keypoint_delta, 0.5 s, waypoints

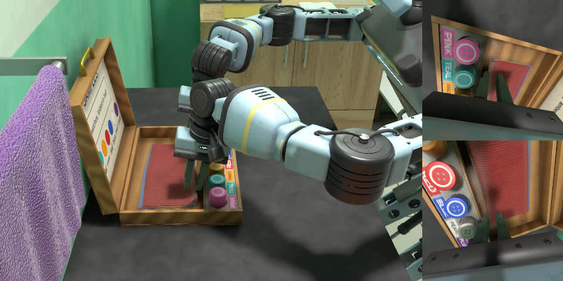R -41 622 1027, -21 98 0, -98 -21 -2, 16. L -37 626 842, -21 98 0, -98 -21 -3, 16. Base. Camera 680, 0 53 85, 100 0 0

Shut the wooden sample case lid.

R513437511514504499485497499 L502431502497501498505502499 B500500500
